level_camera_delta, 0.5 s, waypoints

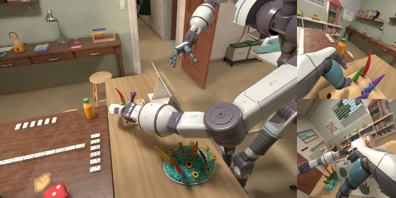R 207 465 997, 18 42 -89, -98 -1 -20, 119, tips 21 -14 152, 30 130 154, 6 130 154. L -203 699 844, 7 66 75, 100 -1 -8, 20, tips 22 -30 153, 23 -86 155, 9 -54 93. Base. Camera 1541, -2 60 80, 100 4 0

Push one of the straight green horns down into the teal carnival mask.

R500500500500500500500t500500500i500500500m500500500 L507525550499501501501t500500500m500500500 B500500500
